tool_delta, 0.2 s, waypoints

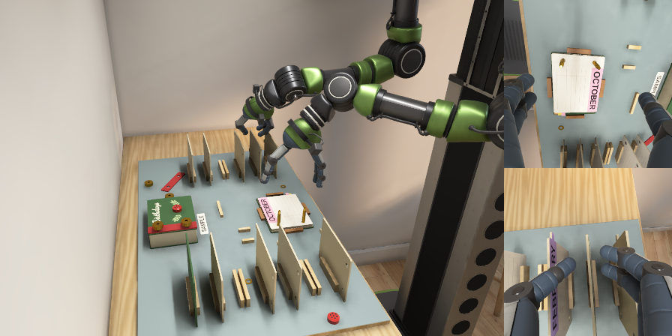R 11 530 1218, -13 83 55, 97 0 22, 28, tips 0 -23 146, 12 22 147, -12 22 147. L 105 515 896, -15 99 -4, -96 -15 -22, 120, tips 0 69 146, 12 -68 147, -12 -68 146. Base. Camera 1484, 1 48 88, 100 -1 0

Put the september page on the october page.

R489501517500500500491t500505500i500495500m500495500 L500500500500500500499t500500500i500500500m500500500 B500500500
